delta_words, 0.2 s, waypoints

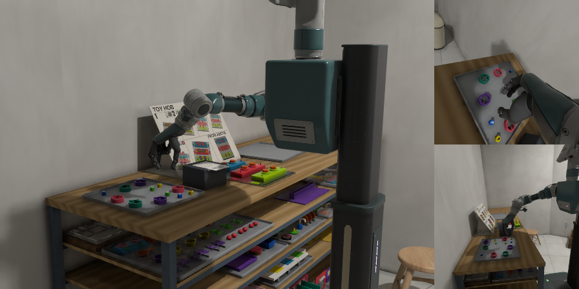R -163 361 1476, 1 100 0, -99 1 13, 31, tips 15 24 124, 24 69 125, 7 70 125, -10 40 66, -21 39 59. Base. Camera 484, 0 20 98, 100 0 0

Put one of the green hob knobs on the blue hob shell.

R right 0 open 1t500500500i500500500m500500500r500500500l501500499 B505532490
